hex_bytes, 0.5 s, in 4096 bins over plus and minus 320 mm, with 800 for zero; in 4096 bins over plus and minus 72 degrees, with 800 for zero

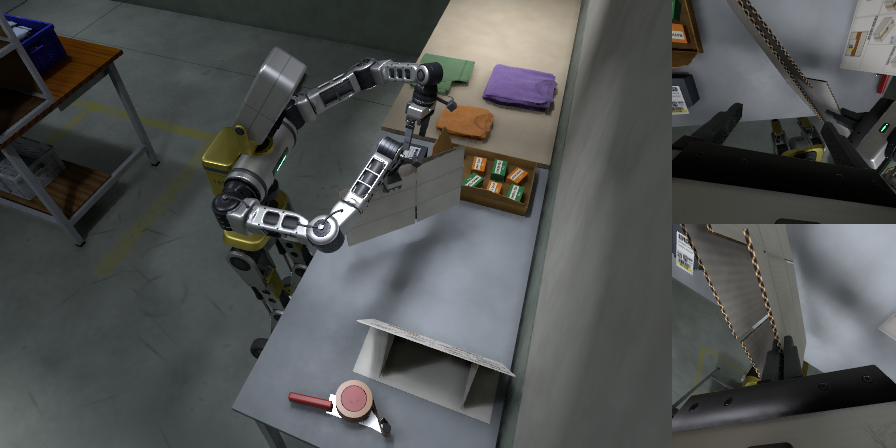R 111 1060 1006, 0 97 25, 33 24 -91, 3. L 208 971 1127, -14 97 -21, -52 -25 -81, 110. Base. Camera 1411, -3 77 63, 100 4 0

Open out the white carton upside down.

70B8027F388A8BAA8DFF8802802801800800800000800800800
